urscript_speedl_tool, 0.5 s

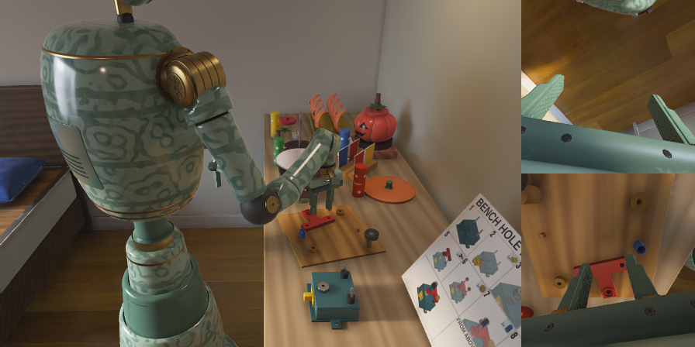R 163 666 1001, 0 100 -1, -89 0 -45, 44. L -135 742 1253, 0 100 0, -72 0 69, 110. Base. Camera 773, -1 48 88, 100 3 0

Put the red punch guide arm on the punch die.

speedl(in_tool([-0.131, -0.043, 0.098, 0.00, 0.00, 0.00]), a=5) # right
rq_move(153) # right
speedl(in_tool([0.000, 0.000, 0.000, 0.00, 0.00, 0.00]), a=5) # left
rq_move(0) # left
set_base([0.000, 0.000, 0.000])
